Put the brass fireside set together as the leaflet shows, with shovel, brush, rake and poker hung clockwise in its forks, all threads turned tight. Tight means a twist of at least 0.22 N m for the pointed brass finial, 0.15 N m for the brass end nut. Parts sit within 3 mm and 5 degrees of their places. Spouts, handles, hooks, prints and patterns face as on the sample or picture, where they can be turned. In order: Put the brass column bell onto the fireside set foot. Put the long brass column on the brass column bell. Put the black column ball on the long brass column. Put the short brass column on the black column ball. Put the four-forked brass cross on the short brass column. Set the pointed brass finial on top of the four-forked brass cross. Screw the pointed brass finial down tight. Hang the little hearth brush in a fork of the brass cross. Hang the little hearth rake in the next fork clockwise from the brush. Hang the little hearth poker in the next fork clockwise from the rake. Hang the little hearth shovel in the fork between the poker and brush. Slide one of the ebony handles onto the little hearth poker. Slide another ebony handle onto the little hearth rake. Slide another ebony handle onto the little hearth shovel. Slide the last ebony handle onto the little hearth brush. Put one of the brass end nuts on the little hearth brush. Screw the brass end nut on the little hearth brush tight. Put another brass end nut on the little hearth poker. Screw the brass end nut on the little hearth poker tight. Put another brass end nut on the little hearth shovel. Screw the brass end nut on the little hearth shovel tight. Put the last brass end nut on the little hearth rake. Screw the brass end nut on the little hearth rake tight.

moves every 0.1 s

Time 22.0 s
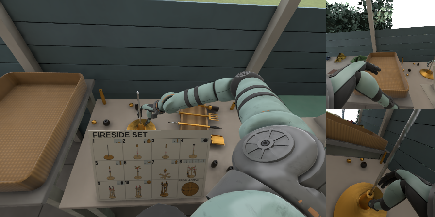C547 R484652373469593481435494576042t513512605i518566605m504567605e567571340 L363573259557577530546500411081t513510603i518411604m503410605e383559163 E461544

R512466509500510500500e520483497
R514465512500515500500
R515466518501518500500
R515468524501519500500
R515471527501518500500
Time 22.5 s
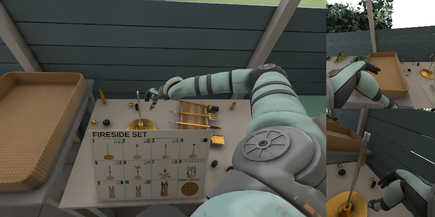C547 R492632383465593492462493592043t513512605i518567605m504567605e577564337 L363573259557577530546500411081t513510603i518411604m503410605e383559163 E461544

R515473530501518500500
R515474532500519501500
R515475532500519501500
R515475533501518500500
R514475533501518500500
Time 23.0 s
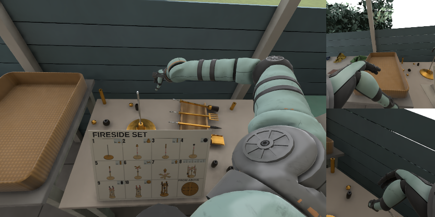C547 R500617402464593505496493600043t513512605i518567605m504567605e578558338 L363573259557577530546500411081t513510603i518411604m503410605e383559163 E461544

R512478529500516501500
R510482523500512501500
R506490513501506500500
R503497503
R501500499
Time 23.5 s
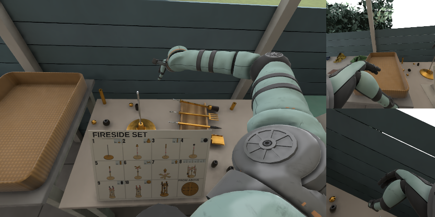C547 R503611410464593511511493599043t513512605i518567605m504567605e575556339 L363573259557577530546500411081t513510603i518411604m503410605e383559163 E461544

R500501499500500500500
hold
B501501500
R501500499 B505505504
B513515511
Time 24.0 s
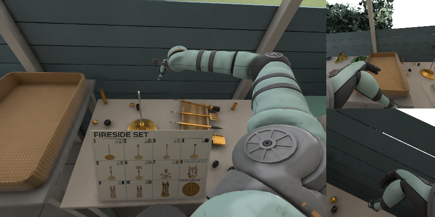C547 R503611410463592511511493599043t513512605i518567605m504567605e575556339 L362572259557577530546500411081t513510603i518411604m503410605e382559164 E461544

B522526519
B529534525
B535541529
B538545531
B538546532
